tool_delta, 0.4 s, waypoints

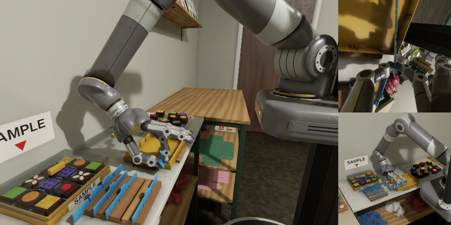R -25 289 500, 64 75 -14, 76 -64 6, 0, tips 0 -12 176, 30 109 170, 0 8 178, -30 107 170. Camera 336, 0 28 96, 100 0 0

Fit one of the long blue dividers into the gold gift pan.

R499495490543493512500t500510496i500491505m500485493r500490506
